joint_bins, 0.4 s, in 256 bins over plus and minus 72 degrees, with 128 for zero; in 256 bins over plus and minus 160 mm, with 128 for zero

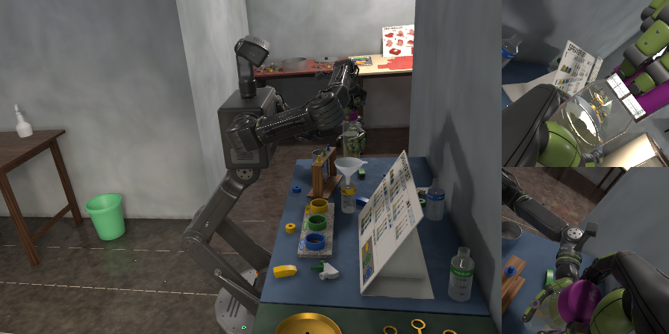R joints 110 21 -83 102 103 -65 14, 397 69 1128, 0 -2 -100, 33 94 -2, 47, tips 15 14 124, 24 77 125, 7 76 125, -10 42 56, -22 41 51. L joints 29 38 -31 104 127 -60 20, 374 39 1031, -65 -76 -2, -76 65 -1, 27, tips 15 -19 124, 20 -62 123, 4 -58 122, -13 -64 122, -28 -77 108. Torso joints 403. Base. Camera 392 -1496 1642, -23 88 -41, 97 20 -11

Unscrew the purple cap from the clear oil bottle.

112 112 144 91 161 93 34 86 128 128 128 128 128 128 128 128 128 128 128 128 128 128 128 128 128 128 128 128 128 128 32 128 128 128 128 127 129 128 128 128 129 132 127 128 128 128 128 128 128 128
